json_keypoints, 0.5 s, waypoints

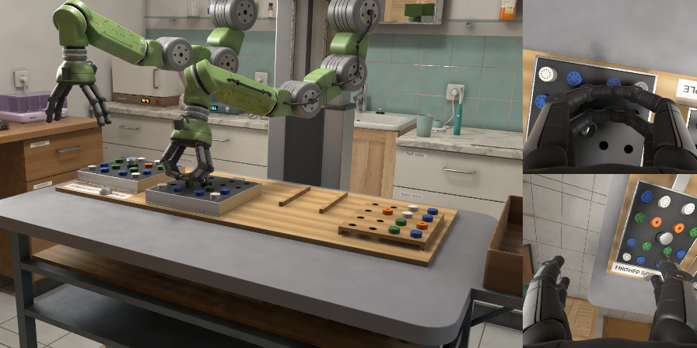R 578 -365 172, 0 0 -100, -26 97 0, 126, tips 18 -74 147, 18 74 147, -18 74 147, -18 -74 147. L 610 -8 58, 38 5 -92, 14 -99 1, 0, tips 18 8 129, 18 -6 129, -18 -6 125, -18 6 125. Base. Camera 1613 719 390, -86 -45 -24, -47 88 3
{"right": {"points": [577.7, -365.6, 292.2, 596.6, -436.0, 172.1, 558.9, -294.9, 172.3], "thumb": [18.4, -73.8, 146.7], "index": [18.4, 73.7, 146.7], "middle": [-18.4, 73.7, 146.7], "ring": [-18.4, -73.7, 146.7]}, "left": {"points": [564.5, -13.4, 169.4, 611.4, -17.5, 58.5, 608.6, 2.3, 58.4], "thumb": [18.4, 8.3, 129.2], "index": [18.4, -5.6, 128.6], "middle": [-18.4, -5.7, 125.1], "ring": [-18.4, 5.8, 125.4]}, "base": [0.0, 0.0, 0.000]}

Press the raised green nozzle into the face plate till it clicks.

{"right": {"points": [580.3, -365.5, 291.3, 598.9, -436.0, 171.3, 561.2, -294.9, 171.4]}, "left": {"points": [567.4, -11.8, 151.3, 614.0, -16.9, 40.2, 610.6, 6.9, 40.3], "thumb": [18.4, 9.9, 130.5], "index": [18.4, -9.6, 130.8], "middle": [-18.4, -17.8, 137.2], "ring": [-18.4, 17.8, 136.5]}}
